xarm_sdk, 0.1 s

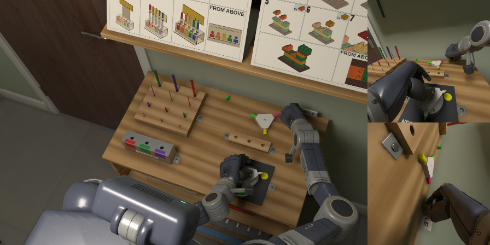R 730 -150 19, 66 -24 -71, 34 94 0, 2, tips 15 34 124, 16 58 126, 6 44 68, -10 40 61, -21 39 55. L 466 -53 66, 51 -36 -78, -82 -48 -31, 10, tips 15 -30 124, 16 -65 125, 6 -44 74, -10 -40 66, -21 -39 59. Base. Camera -105 -265 1445, 41 30 -86, 38 -91 -14
right.set_servo_cartesian([730.5, -149.8, 18.7, -179.9, 45.0, 160.1])
right.set_gripper_position(15)
right.move_thumb(14.9, 34.2, 124.2)
right.move_index(16.0, 58.0, 125.5)
right.move_middle(6.3, 43.7, 68.1)
right.move_ring(-9.7, 40.2, 60.8)
right.move_little(-21.3, 39.5, 54.8)
left.set_servo_cartesian([466.1, -52.8, 65.7, -158.2, -32.4, -71.7])
left.set_gripper_position(86)
left.move_thumb(15.3, -29.5, 123.8)
left.move_index(15.6, -64.8, 125.1)
left.move_middle(6.4, -43.7, 74.3)
left.move_ring(-9.7, -40.0, 65.6)
left.move_little(-21.1, -39.0, 59.4)
base.move(0.0, 0.0, 0.0)

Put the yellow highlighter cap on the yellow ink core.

right.set_servo_cartesian([728.4, -150.0, 27.4, -180.8, 43.6, 158.9])
right.set_gripper_position(0)
right.move_thumb(15.9, 40.4, 122.4)
right.move_index(16.7, 51.8, 123.8)
right.move_middle(6.3, 43.6, 66.3)
right.move_ring(-9.8, 41.1, 59.6)
right.move_little(-20.9, 40.6, 53.6)
left.set_servo_cartesian([465.3, -51.9, 52.0, -158.6, -31.1, -71.6])
left.set_gripper_position(311)
left.move_thumb(-0.8, -3.6, 122.8)
left.move_index(15.5, -65.4, 125.1)
left.move_middle(6.3, -43.6, 74.0)
left.move_ring(-9.8, -40.0, 65.7)
left.move_little(-21.7, -39.0, 59.5)
base.move(-0.1, -0.1, 0.0)
